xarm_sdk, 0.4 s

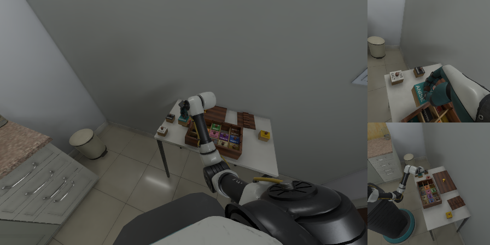R 556 -214 188, 7 21 -98, 100 1 8, 9, tips 15 34 124, 23 58 125, 6 59 125, -10 43 56, -22 42 51. Base. Camera 67 -31 699, 63 -23 -74, -35 -94 0
arm.set_servo_cartesian([556.4, -214.0, 188.3, 175.6, -12.1, 91.6])
arm.set_gripper_position(83)
arm.move_thumb(15.1, 34.1, 123.9)
arm.move_index(23.3, 58.3, 125.4)
arm.move_middle(6.0, 58.6, 124.8)
arm.move_ring(-10.0, 43.0, 55.7)
arm.move_little(-21.8, 41.5, 51.3)
base.move(0.0, 0.0, 0.0)

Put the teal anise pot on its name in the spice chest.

arm.set_servo_cartesian([490.8, -264.0, 147.7, 175.1, -11.9, 92.2])
arm.set_gripper_position(0)
arm.move_thumb(15.8, 44.6, 120.5)
arm.move_index(22.2, 52.3, 123.4)
arm.move_middle(5.9, 54.8, 123.6)
arm.move_ring(-10.1, 43.4, 55.5)
arm.move_little(-21.2, 40.7, 52.2)
base.move(-0.1, 0.0, 0.0)
